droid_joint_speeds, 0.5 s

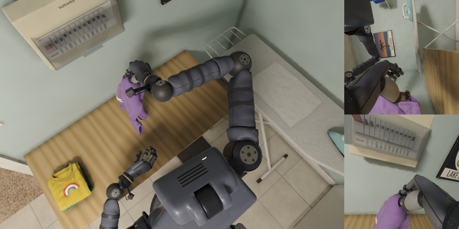R joints 104 42 -85 122 43 -84 107, 572 -100 473, 49 28 -83, 85 -35 39, 0, tips 15 37 125, 21 51 126, 3 46 124, -13 47 122, -28 49 110. L joints -6 39 -32 127 99 -35 -129, 352 9 188, 67 -64 -38, 54 77 -34, 50, tips 15 -15 124, 21 -80 125, 4 -81 125, -13 -81 122, -27 -81 111. Torso joints 801. Base. Camera 81 70 1266, 30 -24 -92, -62 -78 0

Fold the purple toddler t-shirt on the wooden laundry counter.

[0.00, 0.00, 0.00, 0.00, 0.00, 0.00, 0.00, 1.00, 0.000, 0.000, 0.000, 0.000, 0.000, 0.000, 0.000, 0.000, 0.000, 0.000, 0.000, 0.000, 0.000, 0.000, 0.000, 0.09, -0.37, -0.10, 0.06, -1.49, -0.02, 1.09, 0.46, 0.000, 0.000, 0.000, 0.000, 0.000, 0.000, 0.000, 0.001, 0.000, 0.000, 0.000, 0.000, 0.000, 0.010, 0.000, 0.000, 0.000, 0.000, 0.000]
